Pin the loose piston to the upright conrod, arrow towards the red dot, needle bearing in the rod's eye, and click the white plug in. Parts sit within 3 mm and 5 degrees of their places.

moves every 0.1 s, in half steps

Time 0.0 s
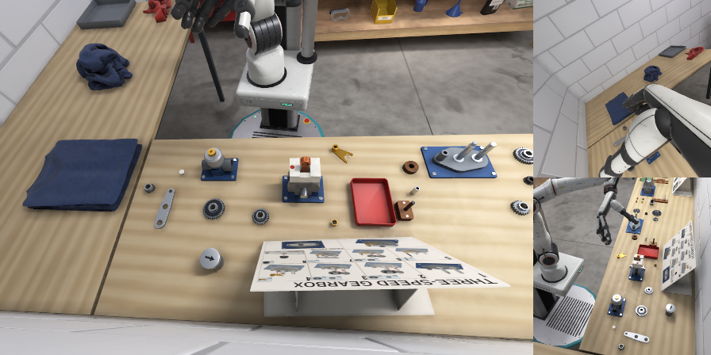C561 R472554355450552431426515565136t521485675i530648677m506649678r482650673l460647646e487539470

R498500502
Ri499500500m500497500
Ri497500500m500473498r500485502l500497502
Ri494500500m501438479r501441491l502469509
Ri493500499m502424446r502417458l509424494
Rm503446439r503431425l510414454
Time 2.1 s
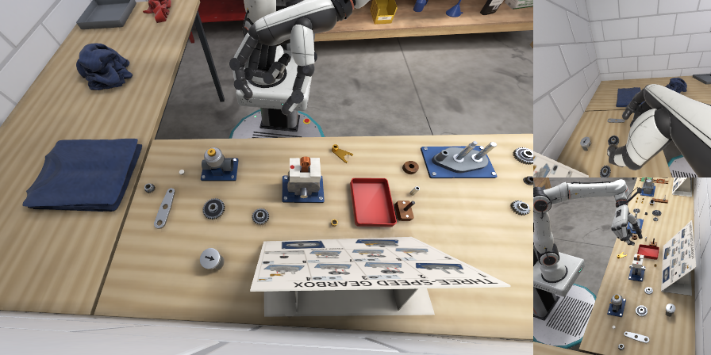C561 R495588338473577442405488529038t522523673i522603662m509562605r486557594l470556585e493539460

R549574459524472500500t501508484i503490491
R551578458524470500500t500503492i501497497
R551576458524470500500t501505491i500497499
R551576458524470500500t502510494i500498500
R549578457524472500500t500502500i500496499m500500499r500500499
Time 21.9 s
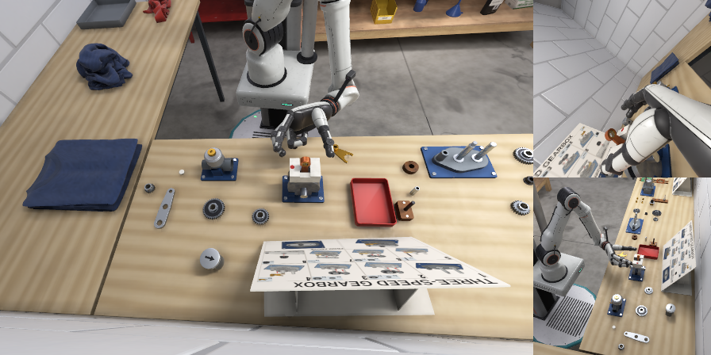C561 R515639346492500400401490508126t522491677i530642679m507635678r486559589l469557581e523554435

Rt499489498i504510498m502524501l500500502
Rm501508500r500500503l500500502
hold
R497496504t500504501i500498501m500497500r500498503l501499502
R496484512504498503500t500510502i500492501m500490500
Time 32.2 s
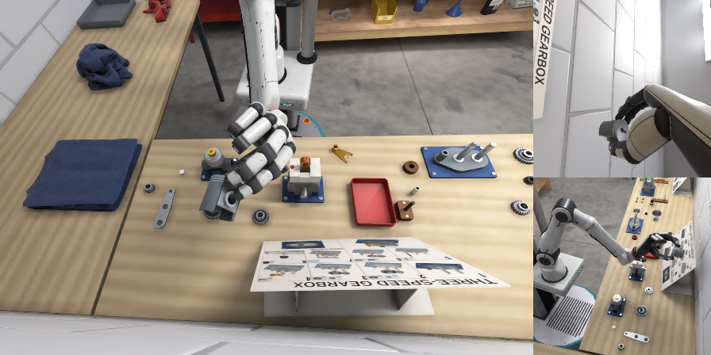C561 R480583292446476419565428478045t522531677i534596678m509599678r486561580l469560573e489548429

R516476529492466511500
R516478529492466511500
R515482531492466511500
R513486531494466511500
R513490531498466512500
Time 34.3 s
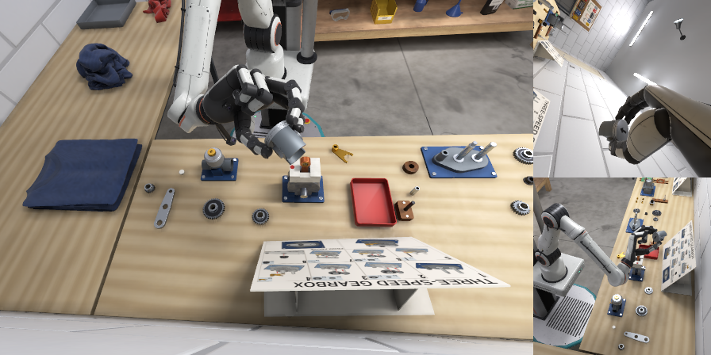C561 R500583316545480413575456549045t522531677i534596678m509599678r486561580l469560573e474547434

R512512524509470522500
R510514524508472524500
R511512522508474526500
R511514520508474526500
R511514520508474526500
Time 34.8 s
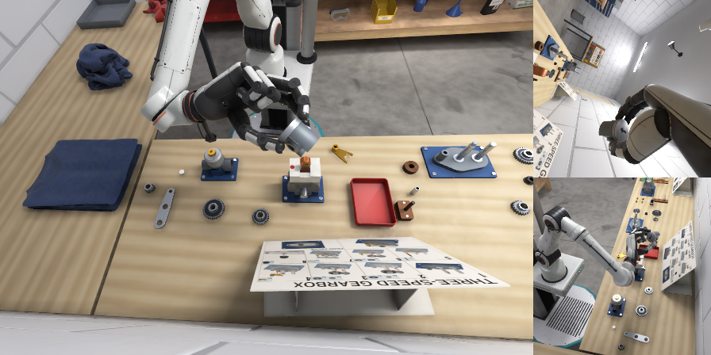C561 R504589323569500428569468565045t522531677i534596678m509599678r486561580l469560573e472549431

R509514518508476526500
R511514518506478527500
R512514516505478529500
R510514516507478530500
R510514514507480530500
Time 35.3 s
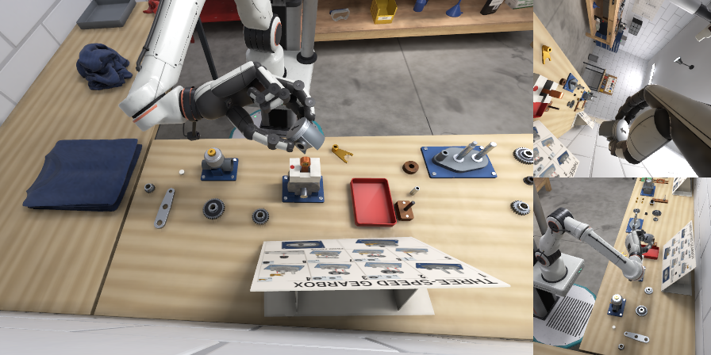C561 R508595328580525445560481578045t522531677i534596678m509599678r486561580l469560573e472550428

R510514514507480530500
R510516514507482532500
R510516512505482531500
R512516512505482531500
R510516512505484531500
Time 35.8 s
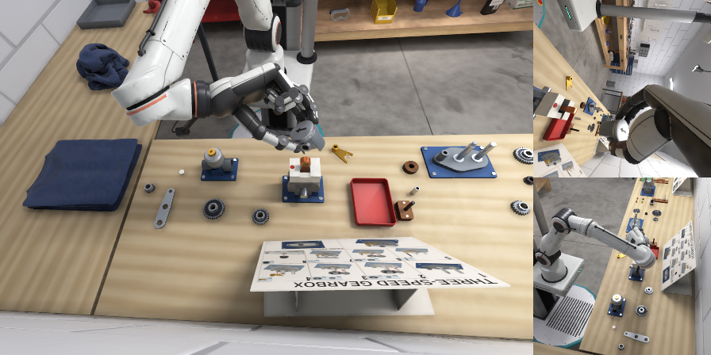C561 R510601331577552462549492587045t522531677i534596678m509599678r486561580l469560573e475552424

R510516512505484533500
R511518510507484534500
R511520508507486534500
R509518508505488533500
R509518508505486533500
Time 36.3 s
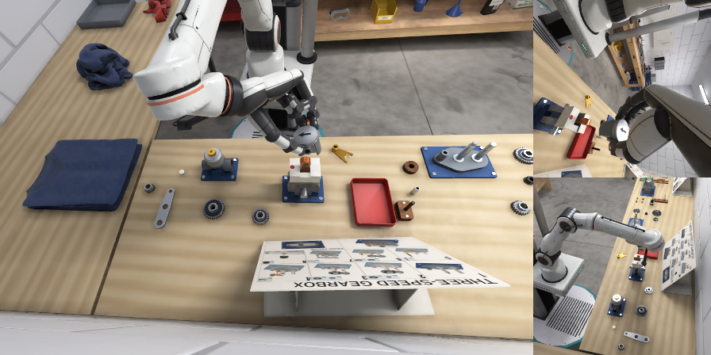C561 R512608334560576475537501593045t522531677i534596678m509599678r486561580l469560573e480554419

R509522508505488531500
R509530508508490528500
R507534507509492522500
R503532505508496511500
R501526504506498503500
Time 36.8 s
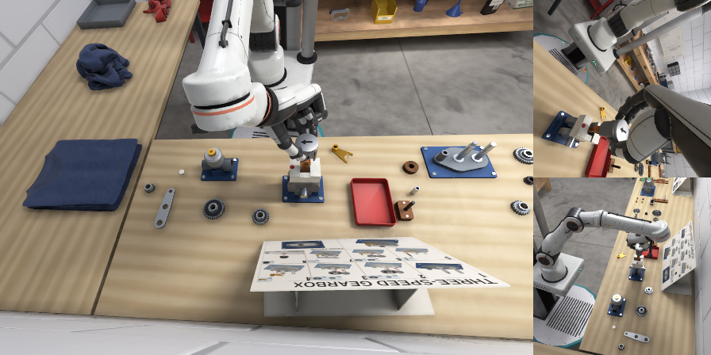C561 R514618336543589486528502596045t522531677i534596678m509599678r486561580l469560573e485557414

R499514504
R500504502
R498498502500500500500
hold
hold
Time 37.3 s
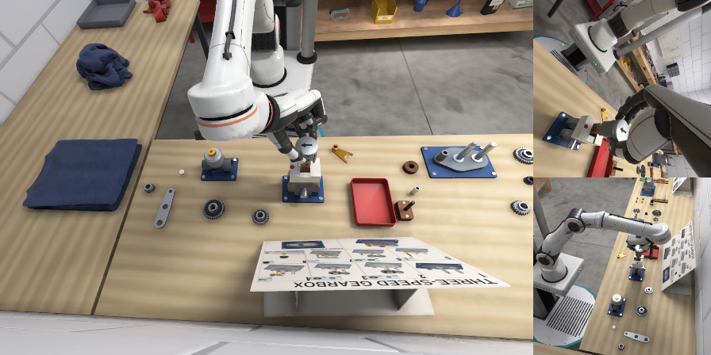C561 R514620336544589487527500596045t522531677i534596678m509599678r486561580l469560573e485558413

R501504504500502500500
R501512506
R501516506498500502500
R499516504
R498514502
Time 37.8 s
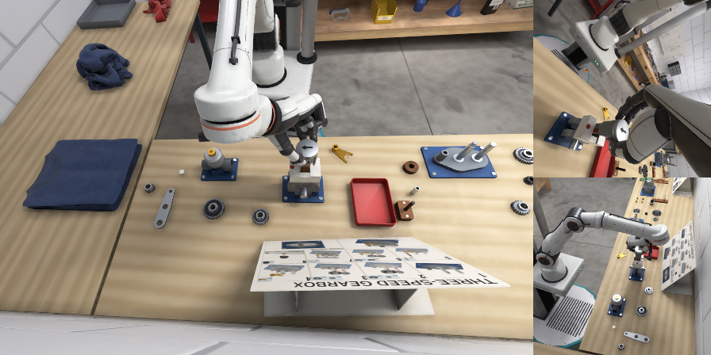C561 R514624336543589486528501596045t522531677i534596678m509599678r486561580l469560573e486557414

R498514502
R498516502
R497516504
R497518504
R500516502
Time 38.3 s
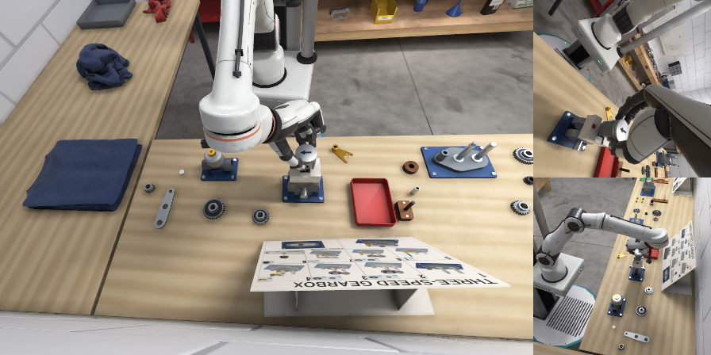C561 R514629336543589487528501596045t522531677i534596678m509599678r486561580l469560573e486558414

R500512502
R499510504
R497506504
R498502502
R498502502
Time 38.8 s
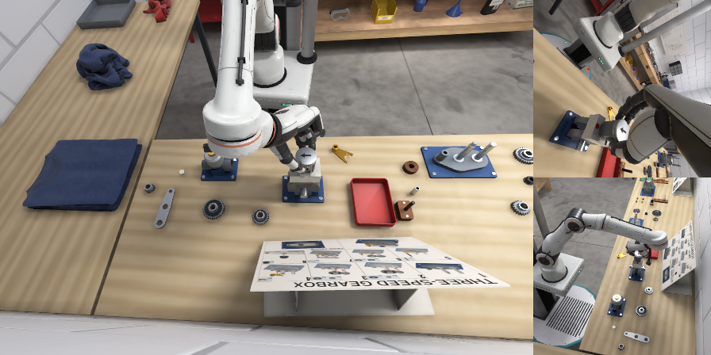C561 R514632336543589486528501596045t522531677i534596678m509599678r486561580l469560573e486558414

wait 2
Rt501510498i499496499m500495498
Rt501500500i500500501m500499500
Rt500499500i500501500m500501500
Rt500499500i500502500m500502500
Rt500499500i500502499m500502500
Rt500498500i500503500m500503500
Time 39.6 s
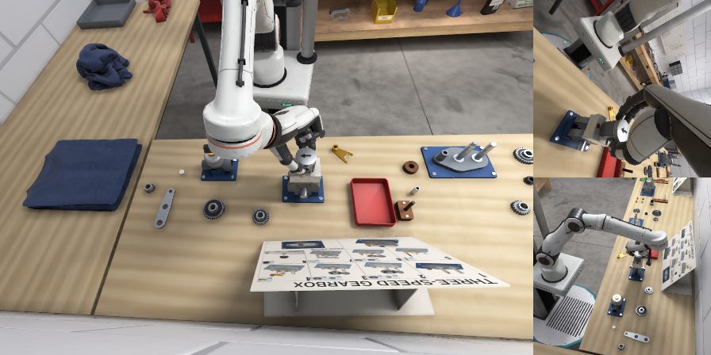C561 R514633336543589487528501596050t521529677i534598678m509602678r486561580l469560573e485558413

Rt500492500i500510500m500507500r500497504l501497503
Ri500511500m500508500r500496505l500498504
Rt500496500r500497510l501497508
Rl500499505
Rr500499505
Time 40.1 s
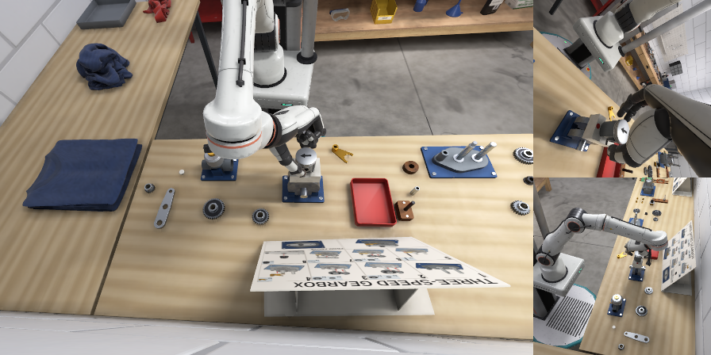C561 R514632336543589487528501596067t521522677i534610678m509610678r486557590l469556580e486558414

Rr500500503l501500502
R500494502r500500503l501500502
R500486502l501500502
R500476502r500500502l500500503
R500466502
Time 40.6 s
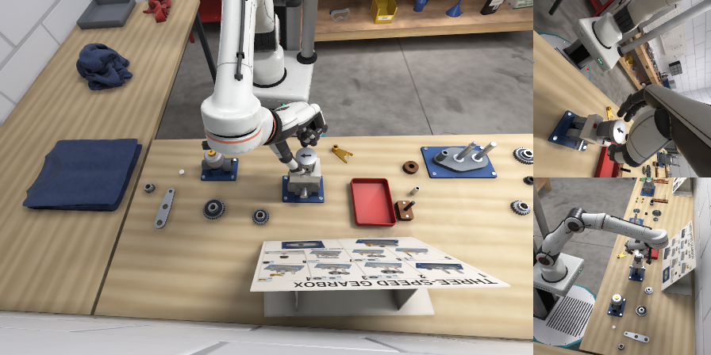C561 R514629336543589486528501596067t521522677i534610678m509610678r486557593l469556584e486558414

R497460504
R498460502
R500472502
R500488502
hold
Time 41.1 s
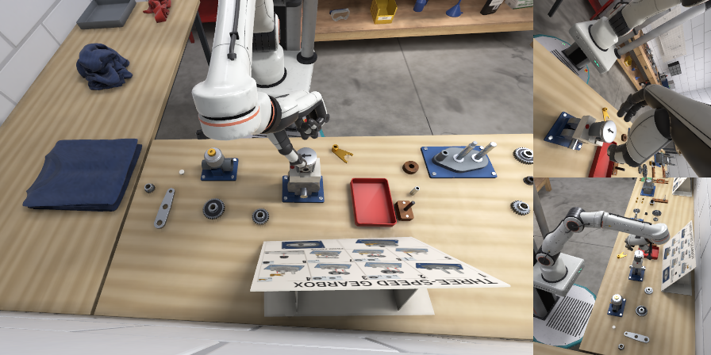C561 R514622336543589486528501596067t521522677i534610678m509611678r486557594l469556585e486557415

hold
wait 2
Rt500496501i499506502m500493497
Rt500485502i495518503m498471482
Rt500474500i493530500m499460459
Rt501473499i492525498m501462441
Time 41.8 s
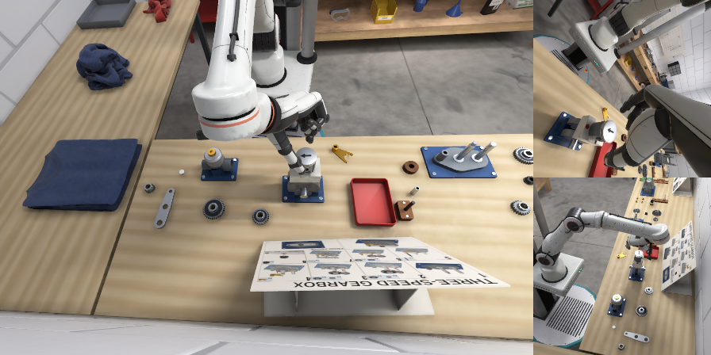C561 R514622336543589486528501596081t521502678i528635680m506573646r486557594l469556585e486557414

Rt500477497i492519496m502482450
Rm501494472
Rm500500489
hold
hold
hold
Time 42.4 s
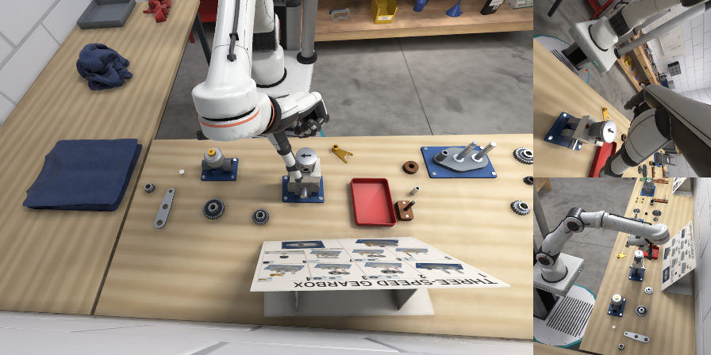C561 R514622336543589486528501596098t521485675i522646677m509562605r486557594l469556585e486557414

R514482500t500506501i500497501
R533468499500502500500t500512501i500491501
R557474497502514500500t500515501i500488501
R574490496504526503500t500512500i500489500
R584504495504532503500t500512500i500490499
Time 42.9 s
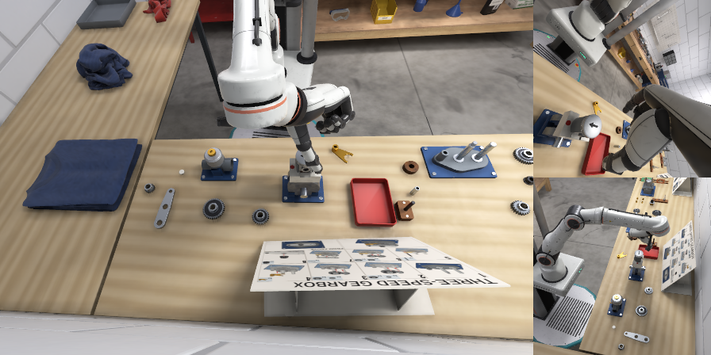C561 R528618335539591483540500592074t521502677i522631678m509562605r486557594l469556585e489557416

R592512495504534503500t500512500i500490500
R596522493504534503500t500513500i500489500
R598528494502534502500t500511500i500487500
R596530493502534502500t500509498i499489497
R598532494502534500500t500509493i500488488
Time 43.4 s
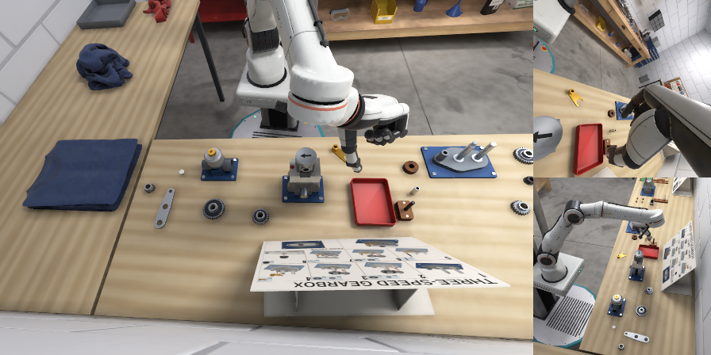C561 R554626332529593477567498574046t521520676i521612676m509562605r486557594l469556585e496554419

R598538494500532500500t500510486i501488480
R596540493500532502500t500508486i502489483
R594542493500532502500t500503492i502490491
R592546493502532500500t502505491i502490498
R588550494502532500500t503510493i501494499
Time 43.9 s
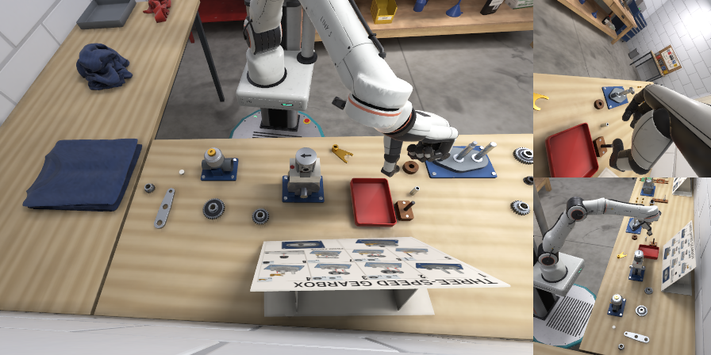C561 R580638329518595473586498550025t523532658i524593657m509562605r486557594l469556585e505556420

R586554494502536502500t502511495i500495500
R578554494500536502500i500498500
R563550496500534500500t500505500
R545544499500530500500t500499499i500498499
R531536499500526500500t500502498i501494497m500500497r500501497l501500497
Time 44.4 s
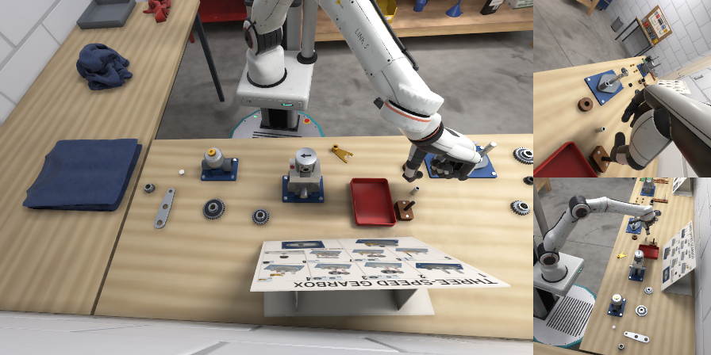C561 R597652327506596473598500521014t524541654i525591656m509562605r486557594l469556585e514559419

R516528501498516500500t500501500i500499500m500500501r499500500l501500500
R508522501498508500500t500503499i500497499m500499500r500500499l501500500
R502512500t500501501i499502501m500500502r500500502l500499502
R500504502t500500501r500500501
hold
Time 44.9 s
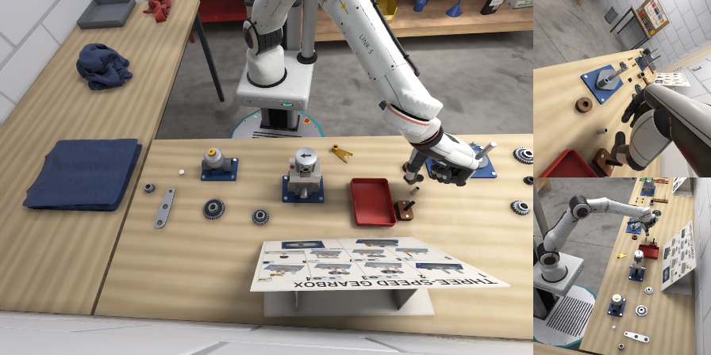C561 R599657327504596472599500516012t524543655i525590656m509562605r486557594l470555585e516560419

R498498502i500501500
hold
hold
R500520502
R500542500
R502556500
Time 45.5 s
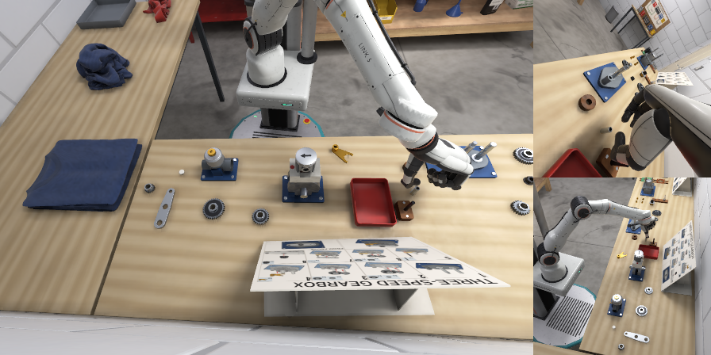C561 R599663327504596472599500516012t524543655i525591656m509562605r486557594l470555585e517561418

R502552500
R500544502
R500530500
R498520502
R498514502
